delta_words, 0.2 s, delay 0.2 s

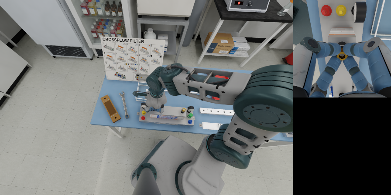R 43 604 257, 0 100 0, 77 0 64, 12, tips 0 -16 156, 16 0 156, 0 15 156, -15 0 156. Base. Head 43 62. Camera 743, 0 89 46, 100 0 0

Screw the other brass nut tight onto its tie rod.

R up 1 cw 48 open 2t500498500i502500500m500502500r498500500 B500500500
